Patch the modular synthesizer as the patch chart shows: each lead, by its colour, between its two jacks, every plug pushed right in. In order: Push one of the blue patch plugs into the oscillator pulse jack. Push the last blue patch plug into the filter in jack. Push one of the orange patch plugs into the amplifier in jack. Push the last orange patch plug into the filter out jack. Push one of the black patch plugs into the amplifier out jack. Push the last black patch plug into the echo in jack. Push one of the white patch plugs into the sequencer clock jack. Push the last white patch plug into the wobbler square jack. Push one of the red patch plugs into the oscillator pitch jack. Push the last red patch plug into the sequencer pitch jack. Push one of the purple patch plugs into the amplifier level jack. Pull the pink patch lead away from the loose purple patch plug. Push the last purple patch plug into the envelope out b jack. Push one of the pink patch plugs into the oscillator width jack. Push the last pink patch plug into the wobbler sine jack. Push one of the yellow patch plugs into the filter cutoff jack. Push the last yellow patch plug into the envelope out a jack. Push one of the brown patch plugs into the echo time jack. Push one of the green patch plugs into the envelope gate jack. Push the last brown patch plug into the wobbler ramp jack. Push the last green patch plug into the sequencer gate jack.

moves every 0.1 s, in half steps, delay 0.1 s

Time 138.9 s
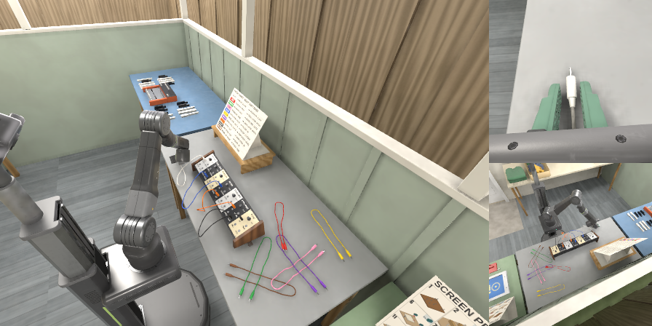C541 R393752548461563567587500550021e409633461

hold
R499498498
hold
hold
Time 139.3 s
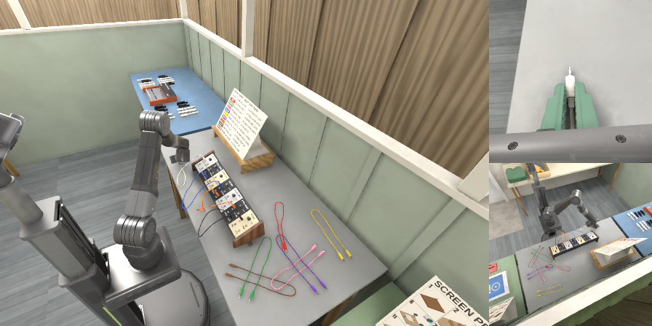C541 R393752548461563567587500550009e408633461

hold
R501482498
R501464498
R494446492505490491500
R489436487512476480500
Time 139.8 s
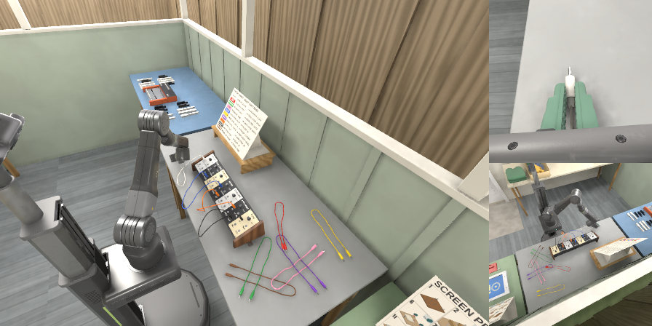C541 R393748548461563567587500550009e408631459

R487428480516464471500
R487430471520456466500
R491436464521450462500
R499446460522448460500
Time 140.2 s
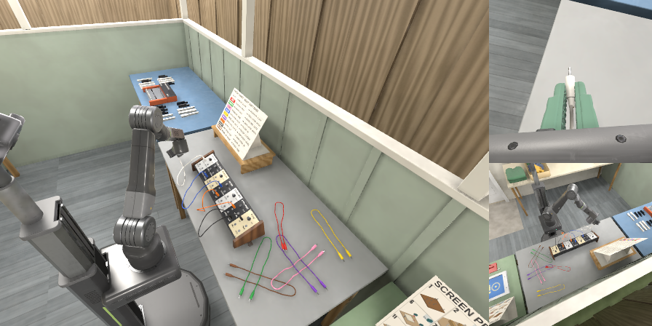C541 R391734544457564564569477569009e405621449

R504456457523446463500
R507466454522444465500
R511472453522444467500
R514476452524444467500
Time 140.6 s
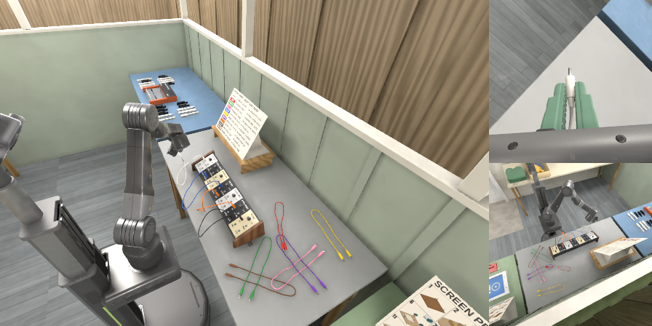C541 R392723534450567555520447582009e406613439

R517478449523442469500
R517478447523442471500
R520480445525442472500
R522480444524440474500
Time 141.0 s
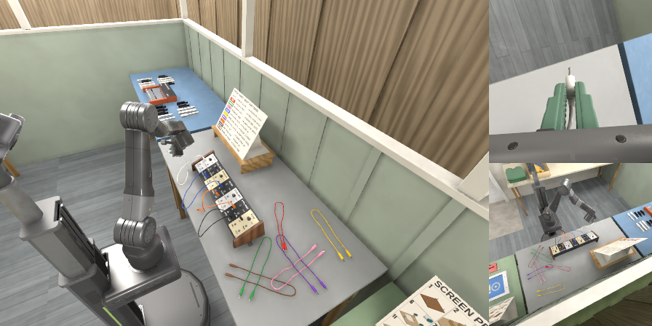C541 R395719524445570546478435572009e407610434

R526482443524440474500
R529482442525440476500
R531482440525440476500
R533484441525440476500
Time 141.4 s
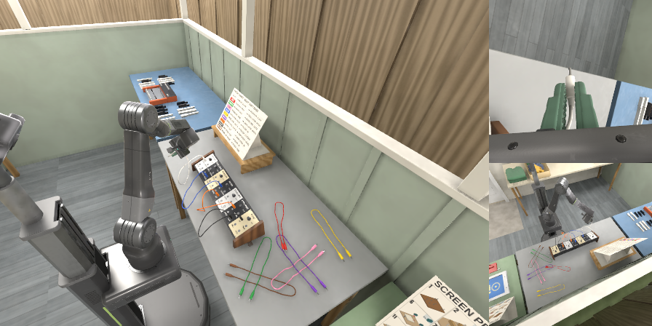C541 R400715512441573533438432539009e410607428

R535486441525440478500
R537486442524438480500
R539486442526438480500
R541488443526438482500
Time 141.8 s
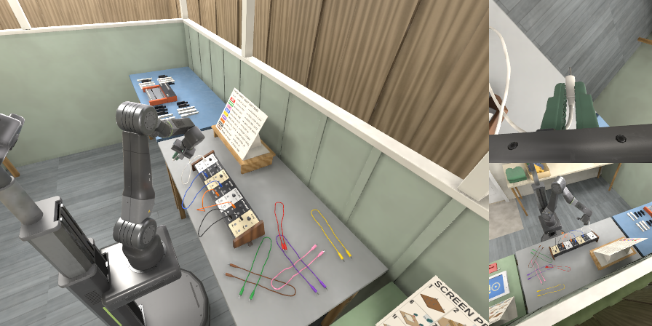C541 R409711498441579519419443486009e412604421

R544488446526438482500
R546490448526436482500
R547490451525436484500
R548490455525436484500
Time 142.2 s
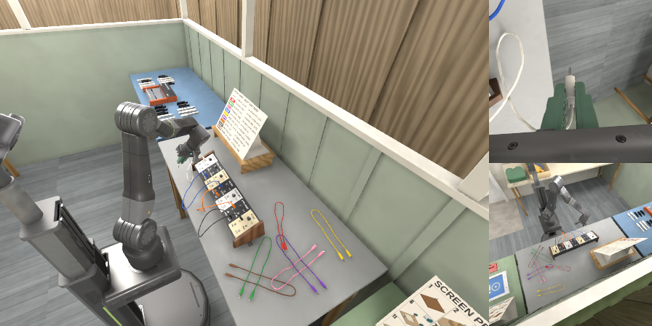C541 R419709486445583508431460439009e413603417

R551490460525436484500
R552492463523436486500
R552494465523436486500
R553496467522436488500
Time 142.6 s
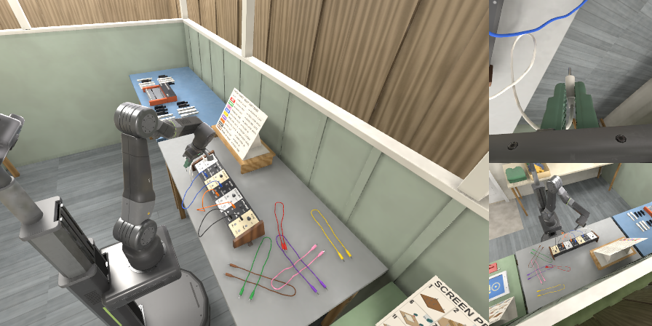C541 R429707479452588500461478411009e414603415

R554498470522436488500
R557506475522436488500
R560520479518436488500
R562534486515440490500
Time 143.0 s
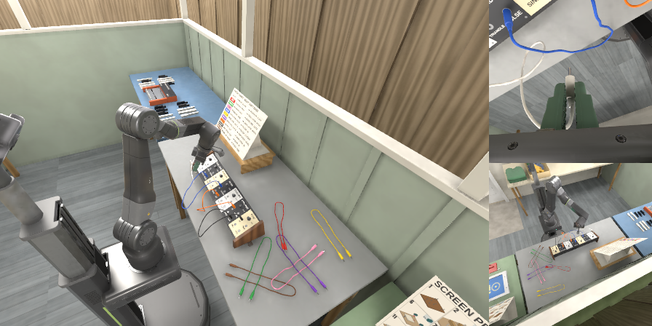C541 R443708472463593493513498401009e417603415

R555550497511456491500
R545562504508474494500
R529562506
R519554507
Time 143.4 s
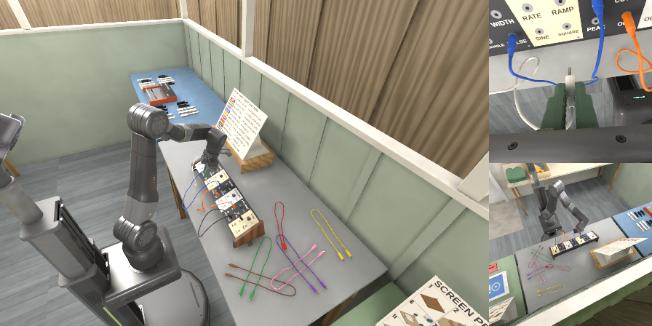C541 R453718472470595490540503408009e422606421

R513540506
R509528505
R504512501
R501502498
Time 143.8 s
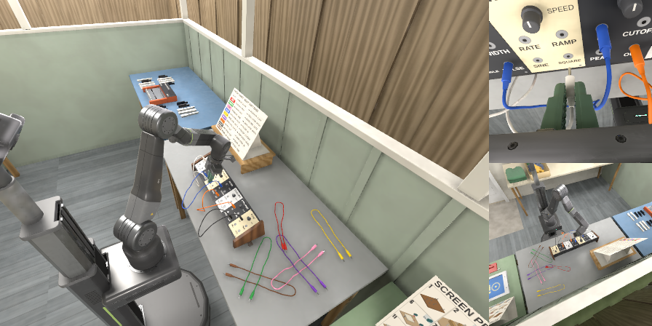C541 R457728473470595490541504409009e426611428

hold
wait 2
R500500500
R502504501
R502508501
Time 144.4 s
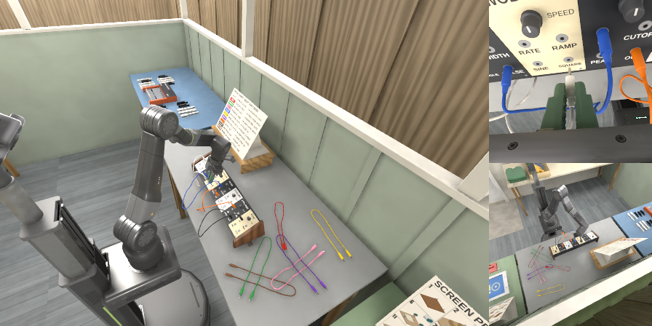C541 R457729473470595491540504409009e427611428

R502508499
R504508499
R504508499
R502510501
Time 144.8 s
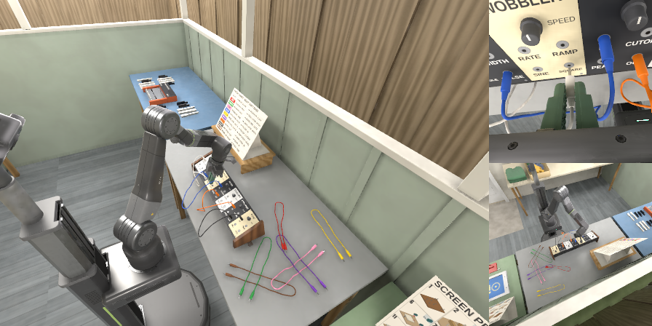C541 R458731474470595491540504409009e428612429

R502510501
R502510501
R504512501
R504512501
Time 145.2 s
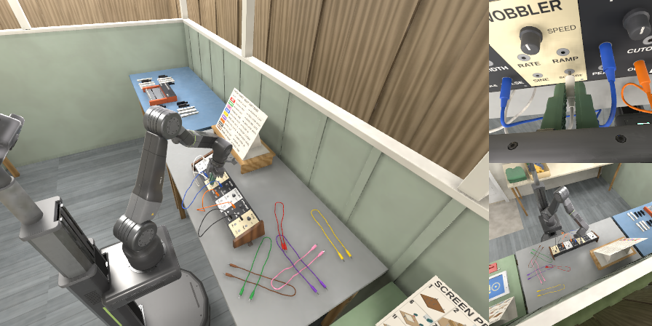C541 R458732474470595491540504409009e429613431

R504514501
R506518502
hold
hold
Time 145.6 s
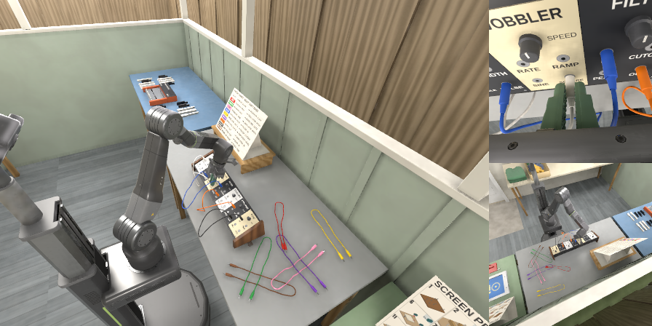C541 R459734475470595490540504409009e430614432

R501504498
R499498498501500498510
R499498498501500498509
hold
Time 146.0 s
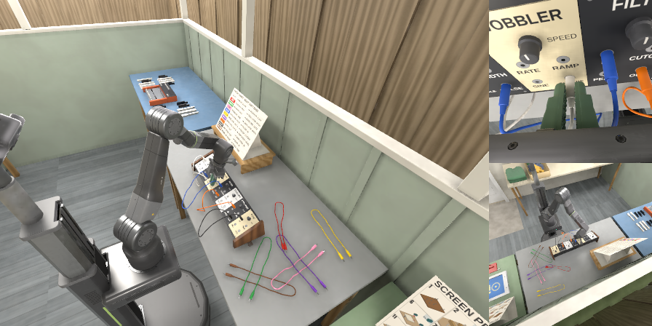C541 R459734475470595490540504409009e430614432

hold
hold
hold
R499494498
R502482499
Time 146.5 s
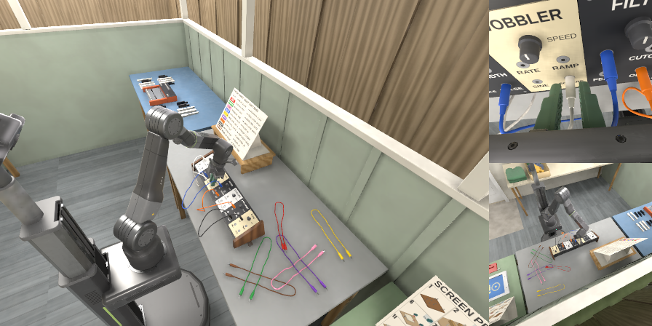C541 R459734475470595491540504409018e429614432

R508468500
R510452501
R510434501
R505414497
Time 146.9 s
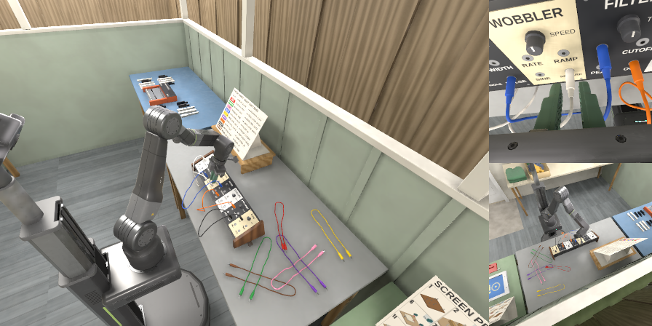C541 R461728475470595491540504409018e428612429

R501402490498502499494
R519402476490514493500
R545412465479528486500
R568434457472540482500
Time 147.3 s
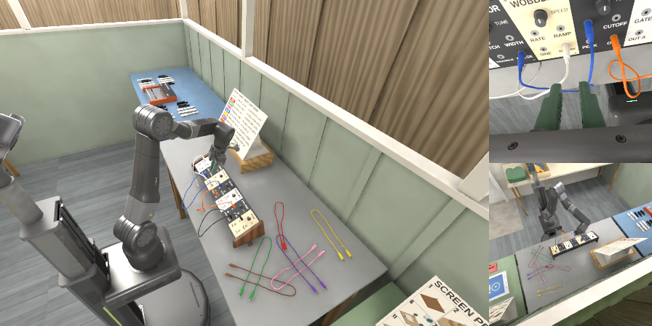C541 R463708473472595489536500407015e424606420

R584456453467548476500
R590476453466552474500
R592488453466552472500
R594504454467552470500
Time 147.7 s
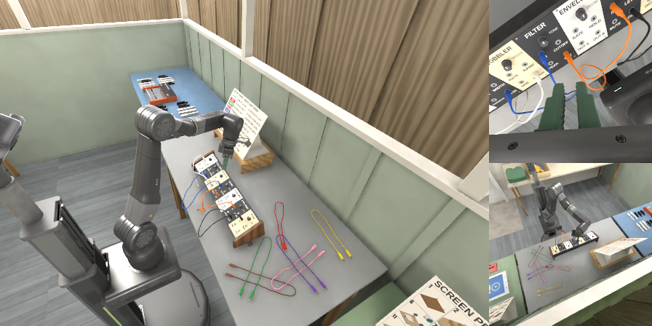C541 R480697464482595475501475403012e427607419

R594518454467550468500
R594532454468550466500
R595542456470548465500
R595550458475546464500
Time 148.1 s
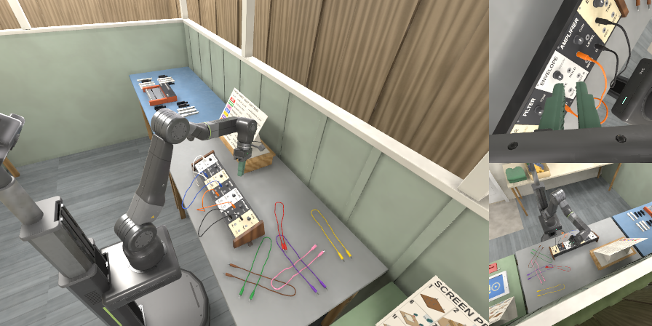C541 R501700454490590458458458420012e438614425

R591556457477544462500
R589560457477542462500
R587564456480540461500
R585566455482538460500
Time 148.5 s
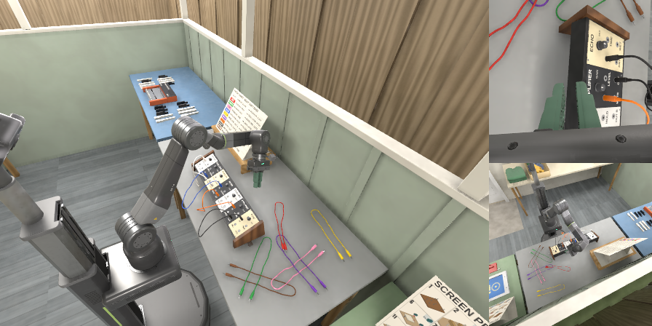C541 R521711445497583444424462448012e452625431

R581566454482536460500
R577568455484532462500
R571570456488526463500
R558566458490520468500
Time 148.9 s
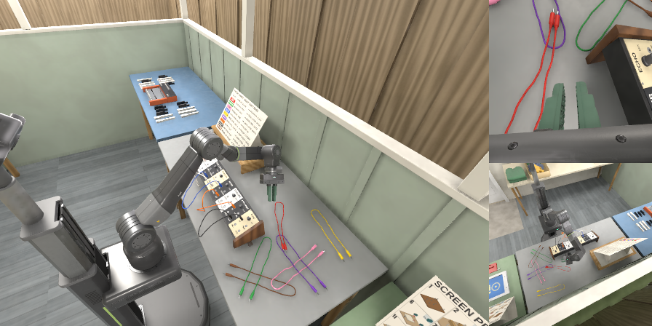C541 R539725436503575434405482476012e466639435

R542560460492516475500
R529552464496510484500
R517544469498504491500
R505534476
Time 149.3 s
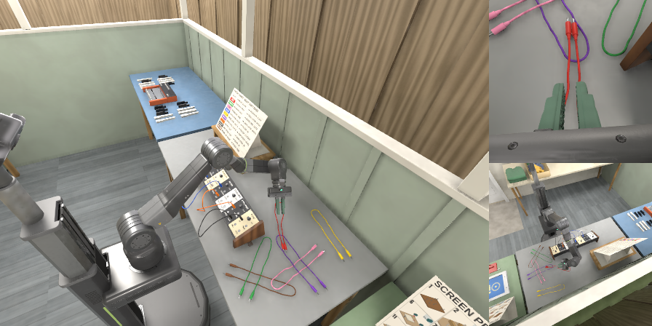C541 R549739427507570429401499489012e475651434

R498526485
R498514491
hold
hold
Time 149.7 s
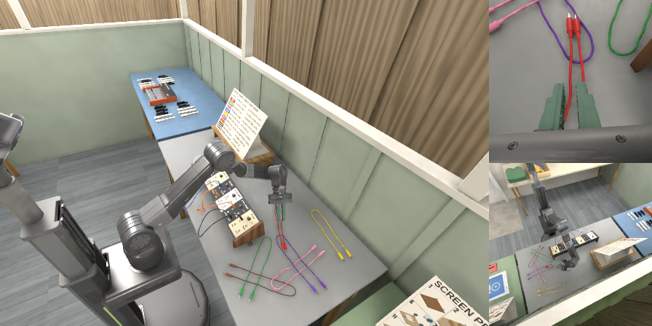C541 R550744424508569428401500489012e476652434

hold
R498506491
R501516482
R503522476
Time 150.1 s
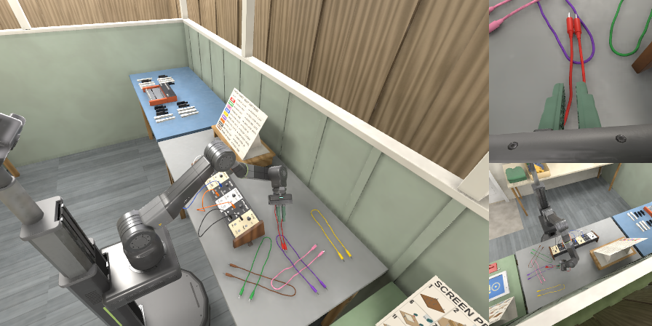C541 R550746422508569428401500489012e477652433

R503522476
R500520477
R501516482
R500512485
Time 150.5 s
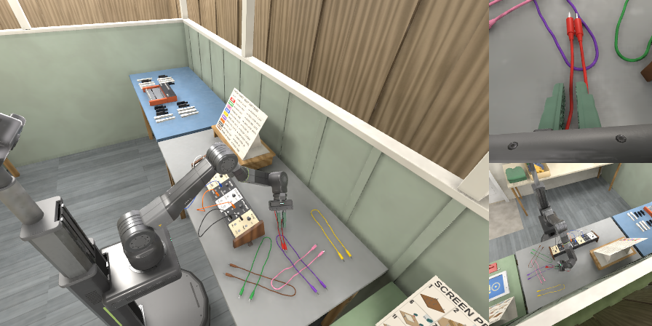C541 R551750418508569429401500489012e479653432

R499508489
hold
R499502498500500500488
hold
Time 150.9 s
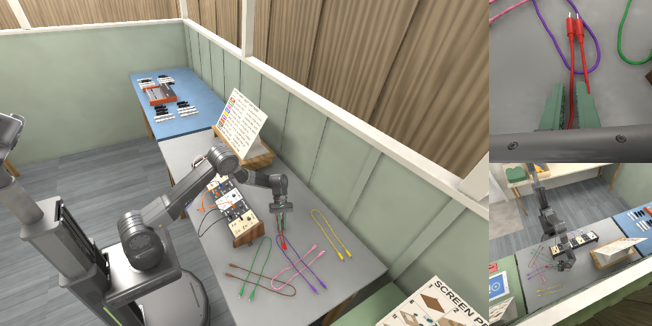C541 R551752416508569428401500489012e480654431

hold
hold
hold
hold
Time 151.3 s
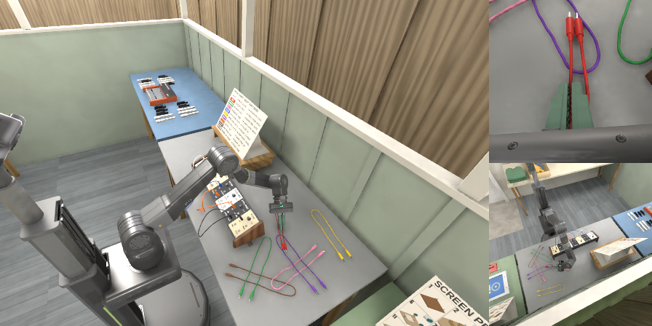C541 R551752416508569428401500489003e480654431

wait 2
R498482499
R498464499
R504446499
R515434498
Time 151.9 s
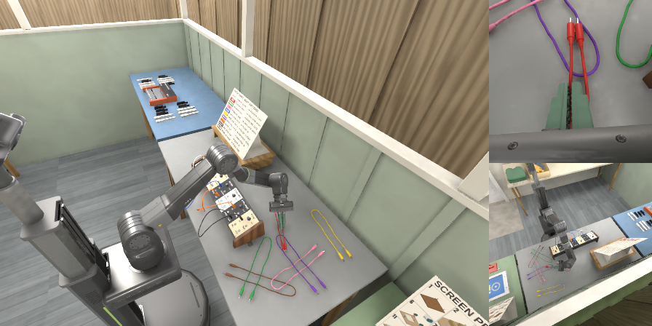C541 R551747416508569429401500489003e478650430

R534432497
R552442500
R564478508
R566518517
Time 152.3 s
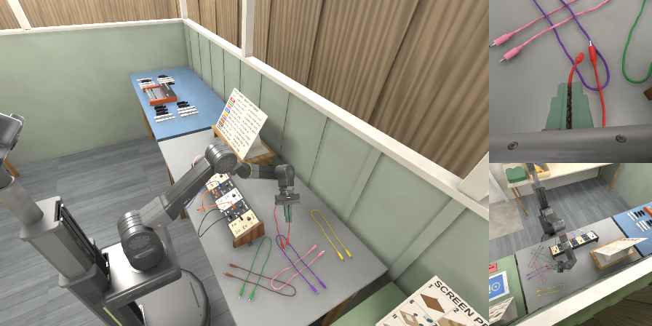C541 R558735416508570429401500489003e479650428

R551548527
R531558531
R512554532
R501544532
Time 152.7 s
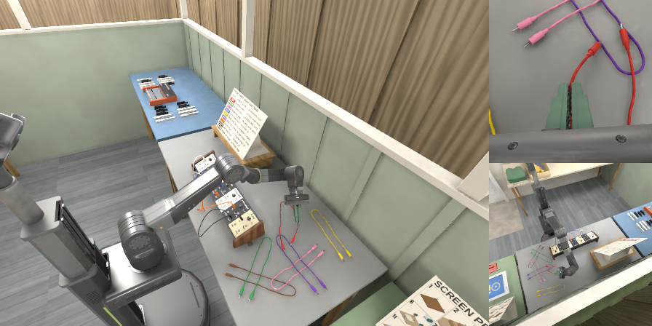C541 R570743422508569428401500489003e486668432

R496532528
R496522522
hold
R498502501
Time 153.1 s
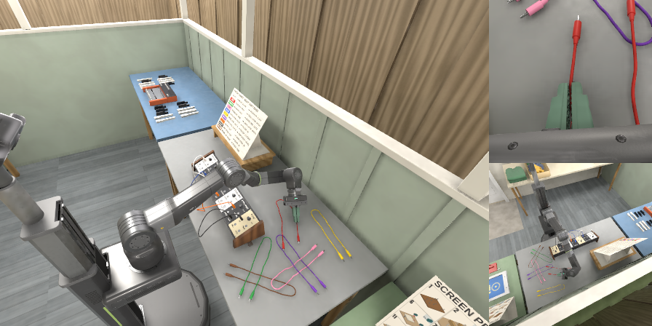C541 R570751428508569428401500489003e487677435

hold
hold
R498498499500500500513
hold
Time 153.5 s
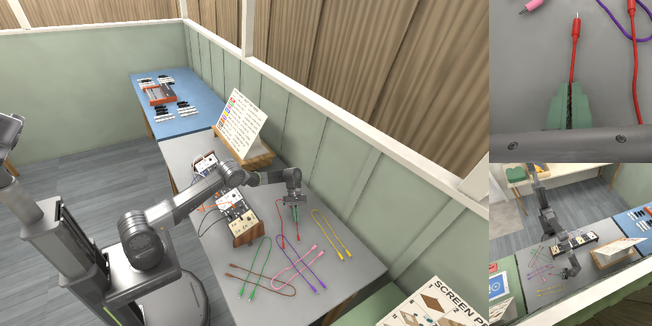C541 R570751428508569428401500489003e487677436

hold
hold
R499496498
R499490498
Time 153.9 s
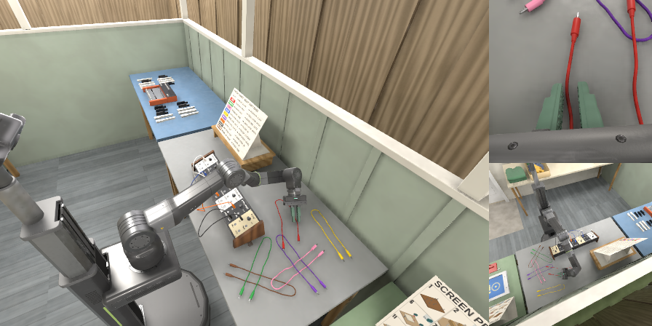C541 R570751428508569428401500489016e487677436

R497482495500502500510
R497474482498504499500
R497470468494508500500
R496474455492514500500
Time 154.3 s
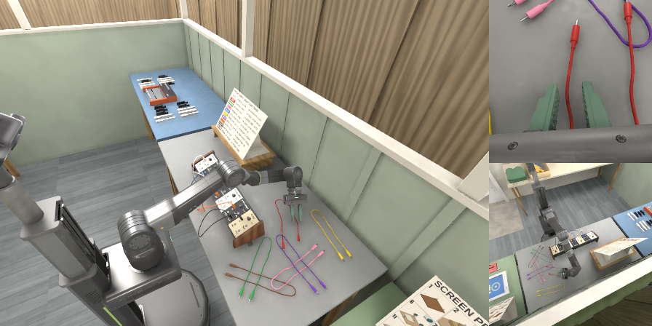C541 R569748427507569428400500491026e487675435

R496480449492516500500
R495488453492514500500
R495496467494510500500
R497500482496506499500
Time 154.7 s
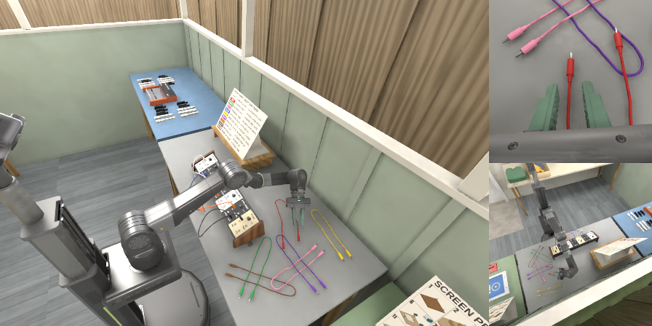C541 R569744417499564423400500501026e489674431

R498498491
hold
hold
hold
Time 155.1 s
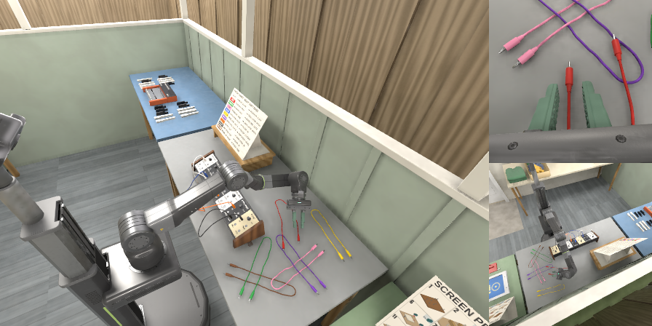C541 R569744414497563422400500504026e490675430

R501508490506504500496
R501518482511508499500
R501522475511508499500
R499522475508506500500
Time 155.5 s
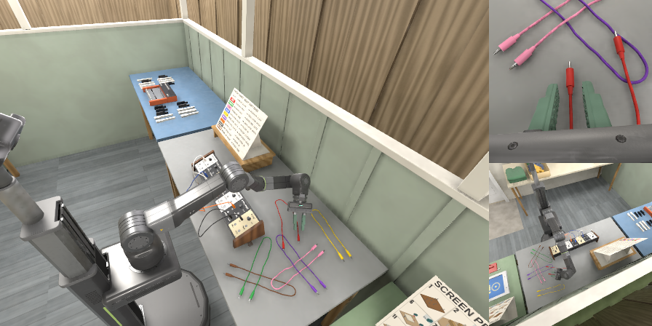C541 R569747412495567426400501507023e491675428

R496520476506504500500
R495516480
R496510484
R499506489
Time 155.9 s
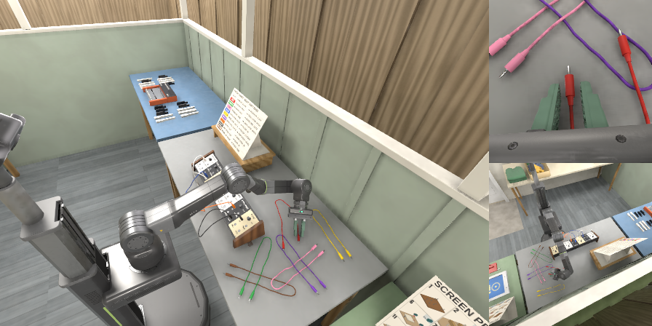C541 R569751407493569428400500510022e492674425

R498502493
R497500497500500500479
hold
hold
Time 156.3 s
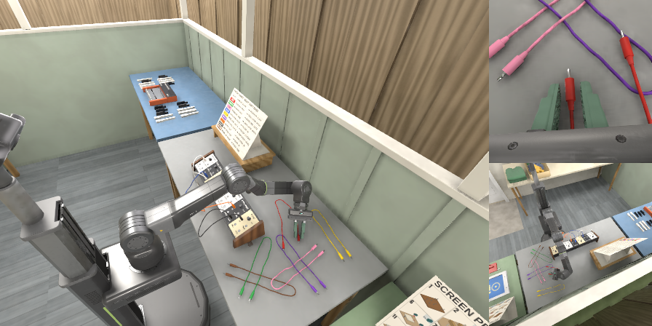C541 R569752406493569428400500510022e492674424

hold
hold
hold
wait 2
R498482499
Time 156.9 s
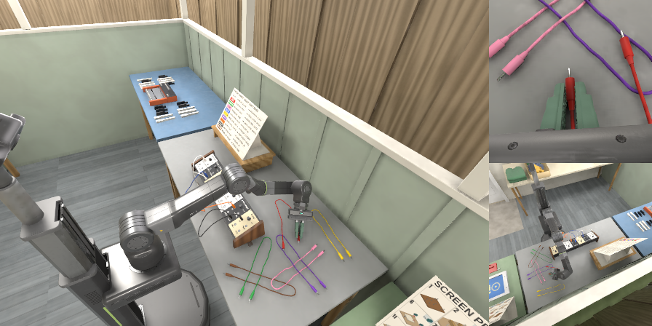C541 R569752406493569428400500510010e492674424

R498466499
R494448500504492509500
R487440503508480525500
R482430505511470534500
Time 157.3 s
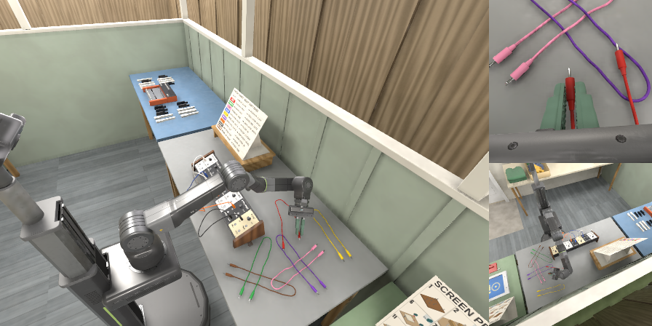C541 R568743406493570429400495505010e491670423

R479426507513462541500
R475418508516458546500
R471412508518456547500
R468408510518454547500
